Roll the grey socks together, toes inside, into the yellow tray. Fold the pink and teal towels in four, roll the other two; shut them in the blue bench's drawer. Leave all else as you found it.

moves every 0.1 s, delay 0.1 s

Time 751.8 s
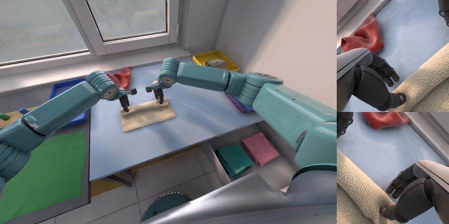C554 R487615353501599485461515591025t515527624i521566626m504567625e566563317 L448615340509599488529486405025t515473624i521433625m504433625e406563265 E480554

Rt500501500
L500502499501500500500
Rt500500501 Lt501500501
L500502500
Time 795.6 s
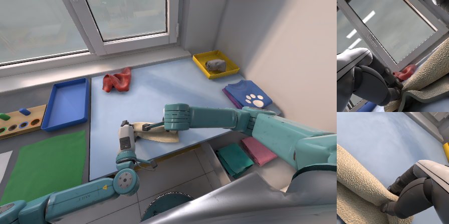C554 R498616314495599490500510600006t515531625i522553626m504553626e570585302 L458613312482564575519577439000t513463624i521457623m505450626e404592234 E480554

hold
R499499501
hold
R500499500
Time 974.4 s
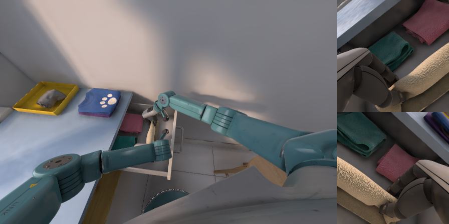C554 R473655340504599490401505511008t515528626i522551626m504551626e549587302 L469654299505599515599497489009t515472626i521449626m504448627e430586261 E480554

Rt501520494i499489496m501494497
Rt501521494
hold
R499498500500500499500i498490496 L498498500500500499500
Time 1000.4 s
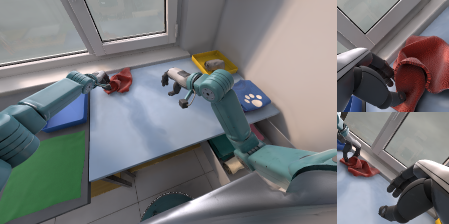C554 R498586342464589527454458578030t515525625i521569625m504569625e570602278 L414615378500596528516528405022t515471625i521436626m504433625e413556272 E480554

L501501497497500500500t500495500i500507499m500505500
L501502497497500500500t500495500i500508499m500505500
L501502497498500499500t500495500i500508499m500505500
L500502497498500499500t500495500m500505500
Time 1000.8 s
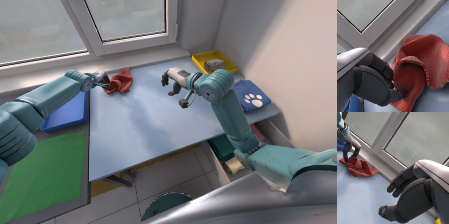C554 R498585342464589527454458578030t515525625i521569625m504569625e570602278 L415615376501597523514523404009t515465625i521443626m504440625e413554272 E480554

L500502496t500494500i499507499m500505500
Lt500493499i499503499m500505500
L500502497t500491499m500505500
L500502497t500495499m501506500
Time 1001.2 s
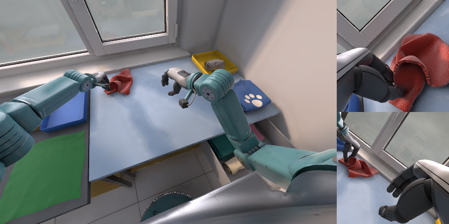C554 R498585342464589527454458578030t515525625i521569625m504569625e570602278 L415615375502598521514521403003t515463626i522445627m504445626e412554272 E480554

Lm501506500
L500502498t500492497i499509497m501503498
Lt501485495i499513496m500504497
Lt501479492i499516494m500505496
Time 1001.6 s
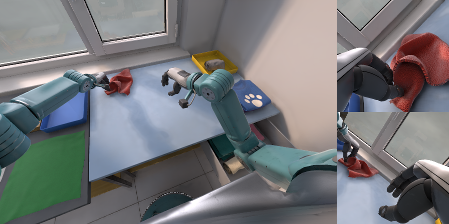C554 R498585342464589527454458578030t515525625i521569625m504569625e570602278 L415615374502598521514521403001t516462626i521443627m504449627e410554271 E480554

Li499516494
hold
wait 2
R493502504t500496500i500504500m500504500 L500500500
R484505508499500499500 L499498499
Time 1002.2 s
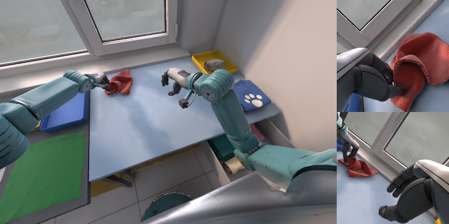C554 R498585342464589527454458578030t515525625i521569625m504569625e570602278 L415615374502598521514521403000t516461625i523445627m504450625e410554271 E480554

R475508512498500497500 L497496498501500499500
R468509514498501496500 L497495498502500498500
R465510515498501496500e472493516 L496493498502501498500
R464510515498501497500e480488521 L497493498502501498500
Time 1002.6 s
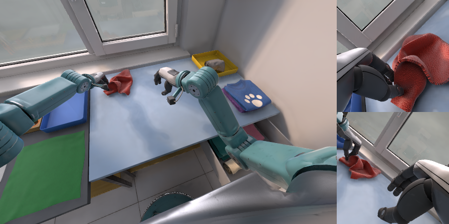C554 R490588346467591526453460579037t515521625i521573625m504573625e561601283 L414614373503597522515522403000t516461625i523445627m504451624e407553270 E480554

R465510516498501497500e487483526 L496493497
R465511516498501497500e488480528 L496494497502501498500
R465511516498501497500e486478527 L495494497502501498500
R465511516498500496500e483477526 L495495496502500498500
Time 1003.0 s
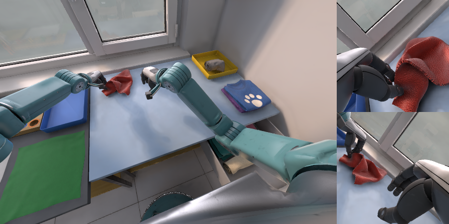C554 R473593353473593523453466581037t515521625i521573625m504573625e554594293 L413611372506597525514524404000t516461625i523445627m504452624e403552267 E480554

R466512517497501496500e480475524 L496495496502501498500
R467513518496502496500e474476518 L495495496502501498500
R468514519496502496500 L494495496502501498500
R467514518496501496500 L494496495503500498500
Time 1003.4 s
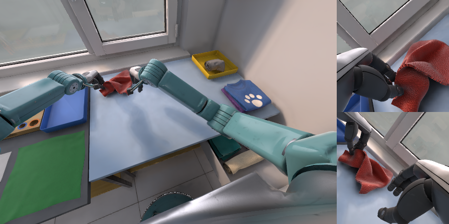C554 R459598360479596519452473584037t515521625i521573625m504573625e544584303 L411609371509596528514527405000t516461625i523445627m504452624e399552265 E480554

R466515518496501496500 L494497495503500498500
R467514517496502497500e461471504 L495497496502501498500
R473511514497502497500e468469504 L495497497
R482508511498501498500e476473503 L497497498501501499500
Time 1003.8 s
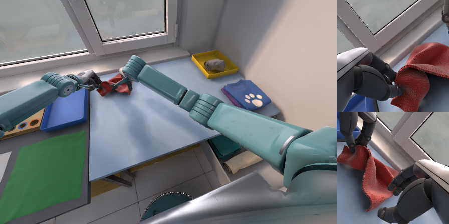C554 R446605368486598513452482586037t515521625i521573625m504573625e527573305 L408607369512594531514530406000t516460625i523445627m504452624e396552262 E480554

R491504506e487485501
R497501502e496495500 L499500499501500500500
hold
hold
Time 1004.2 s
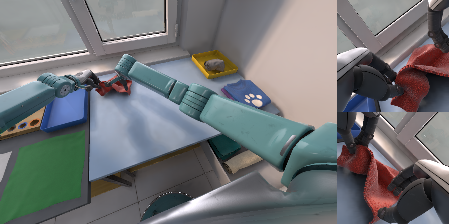C554 R441607371488599511453484587037t515521625i521573625m504573625e520566306 L407607369513594532514531406000t516460625i523445627m504452624e395552261 E480554

hold
R501499497503501501500t500503500i500499500
R502498493506501503500t500507499i500497500m500498500e516513502
R504497487509501505500t500502500i500498500e524517503
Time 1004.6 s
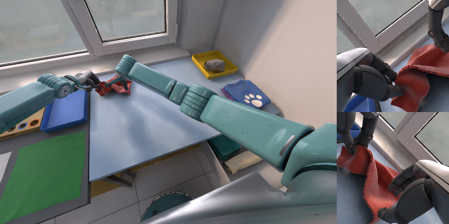C554 R441607370487598513454482587037t515521625i521573625m504573625e521567306 L407607369513594533514531406000t516460625i523445627m504452624e394552261 E480554

R505497485511501506500t500503500m500499500e525521500
R503500484513501507500t500498500i500499500m500498500e521524495
R502503485514501507500
R501504486514501507500m500499500
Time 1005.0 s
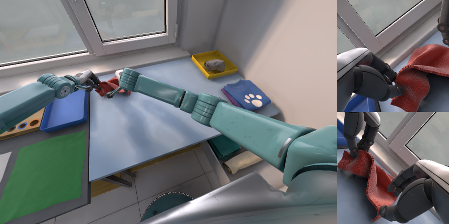C554 R442605365480594529457465583031t515525624i521571625m504572625e531575306 L407607369512594533514531406000t516460625i523445627m504452624e394552261 E480554

R501504487514501507500
R500509489513502506500
R498514493511502505500
R496513500507501504500
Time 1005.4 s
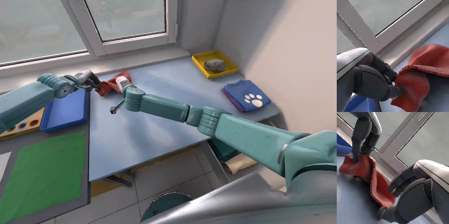C554 R442607360472584547463445575032t515523624i521570625m504570625e536584300 L407607369513594533514531406000t516460625i523445627m504452624e394552260 E480554

R494509506504500503500
R495505508502500501500
R497502507
R498500505
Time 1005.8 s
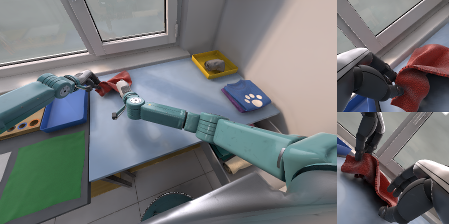C554 R440611362469579553466438571032t515523624i521570625m504570625e534586297 L407607369512594533514531406000t516460625i523445627m504452624e394552260 E480554

hold
R500500500
hold
hold
R500502501
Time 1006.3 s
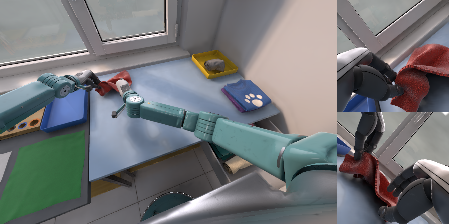C554 R440611363469579553466438571032t515523624i521570625m504570625e533586297 L407607369512594533514531406000t516460625i523445627m504452624e394552260 E480554

R499504503
R498504506
R498503509
R497502510
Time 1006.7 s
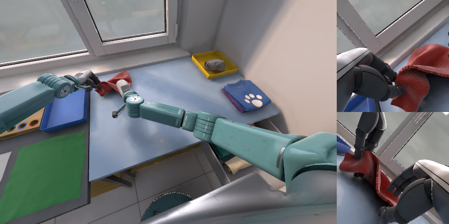C554 R439612364469579553466438571032t515523624i521570625m504570625e532585297 L407607369512594533514531406000t516460625i523445627m504452624e394552260 E480554

R496500510
R496499510e493490505
R497500510e494489507
R497500509e495490506
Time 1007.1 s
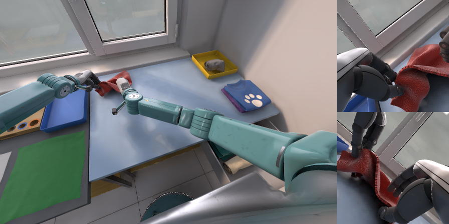C554 R438613369469579554466438571032t515523624i521570625m504570625e529583298 L407607369512594533514531406000t516460625i523445627m504452624e394552261 E480554

R498500506e496493504
R499499503e498496502
R500500501e499498501
hold
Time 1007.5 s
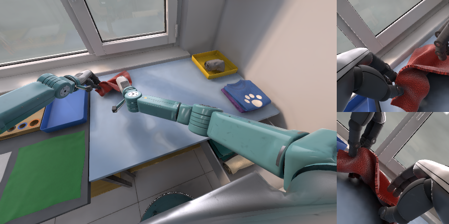C554 R437613372469579553466438571032t515523624i521570625m504570625e527579300 L407607369512594533514531406000t516460625i523445627m504452624e394552261 E480554

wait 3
Rt500502500i500498500m500497500
Rt500504500i500495500m500495500
Rt500504500
Rt500504500i500495500m500495500e501498503
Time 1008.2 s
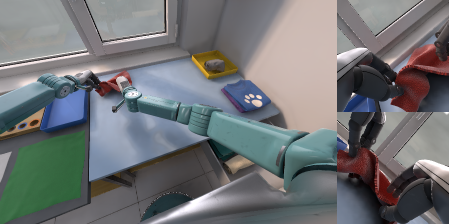C554 R437613372469579553466438571028t515525624i521568625m504568625e527579300 L407607369512594533514531406000t516460625i523445627m504452624e394552261 E480554

Rt500504500i500495500m500495500
R500500500i500495500m500495500
Rt500503500i500495500m500495500
Rt500503500i500495500m500495500
